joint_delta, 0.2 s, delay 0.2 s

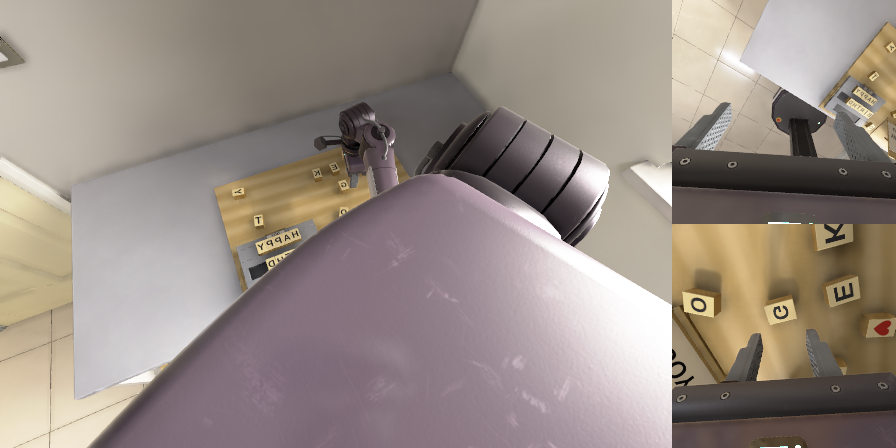R joints 4 -1 46 93 -30 -96 -66, 376 -460 71, 0 1 -100, 76 -65 -1, 46. L joints 144 15 -140 74 -81 57 130, 545 191 542, 0 0 -100, 0 -100 0, 110. Torso joints 869. Base. Head -50 64. Camera 95 -49 759, 28 -34 -90, -77 -64 0

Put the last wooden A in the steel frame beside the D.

R556608555361507533466500 L501501500501500500500500 B500500500 E501500
